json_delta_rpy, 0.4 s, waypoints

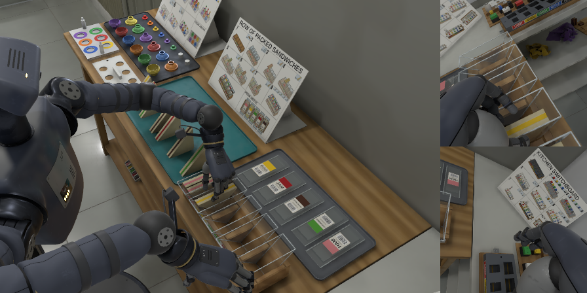R 492 -275 303, 0 0 -100, 100 0 0, 96, tips 15 -12 123, 21 106 124, 4 106 125, -13 107 122, -28 104 102. L 472 112 108, -22 -14 -97, -50 87 -2, 19, tips 15 -22 125, 15 -71 125, 7 -42 71, -10 -40 64, -22 -40 57. Base. Camera 492 -704 1111, 1 71 -71, 100 -1 0

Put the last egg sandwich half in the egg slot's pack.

{"right": {"position": {"x": 0.1, "y": 0.1, "z": 0.0}}, "left": {"position": {"x": -19.3, "y": 36.5, "z": 25.4}, "rotation": {"roll": 1.5, "pitch": -2.4, "yaw": 0.0}, "grip": 0.22, "thumb": {"thumb_x": 0.0, "thumb_y": 0.7, "thumb_z": -0.1}, "index": {"index_x": 0.0, "index_y": -1.0, "index_z": 0.0}, "middle": {"middle_x": 0.0, "middle_y": -1.4, "middle_z": 3.1}, "ring": {"ring_x": 0.0, "ring_y": 0.2, "ring_z": 1.2}, "little": {"little_x": -0.2, "little_y": 0.1, "little_z": 3.0}}}
